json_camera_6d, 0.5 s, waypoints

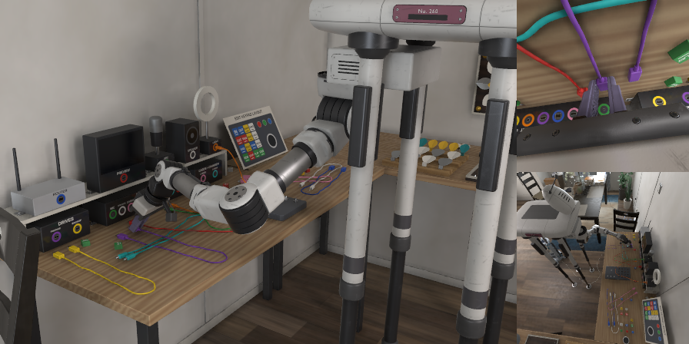R -356 158 1621, -51 70 51, -46 27 -84, 16. Base. Camera 665, 1 -95 -30
{"arm": {"position": [-0.356, 0.158, 1.621], "rotation": [0.725, 0.664, -0.183, -0.463, 0.273, -0.843], "gripper": 0.016}, "base": [0.000, 0.000, 0.000]}

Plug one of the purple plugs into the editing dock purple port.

{"arm": {"position": [-0.321, 0.074, 1.646], "rotation": [0.703, 0.676, -0.219, -0.510, 0.264, -0.819], "gripper": 0.000}, "base": [0.000, 0.000, 0.000]}
